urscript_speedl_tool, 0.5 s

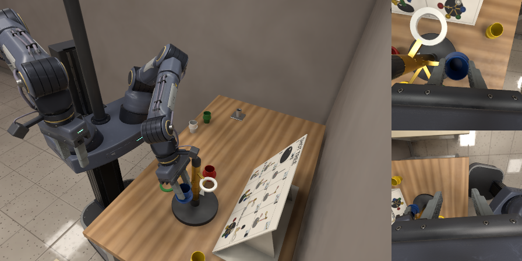R -297 457 469, 0 100 0, -89 0 45, 54. L -21 635 516, 33 93 -15, -43 1 -90, 38. Base. Camera 816, 1 61 79, 100 -2 0

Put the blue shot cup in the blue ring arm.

speedl(in_tool([0.000, 0.000, 0.000, 0.00, 0.00, 0.00]), a=5) # right
rq_move(131) # right
speedl(in_tool([0.000, 0.000, 0.005, 0.00, 0.00, 0.00]), a=5) # left
rq_move(106) # left
set_base([0.000, 0.000, 0.000])
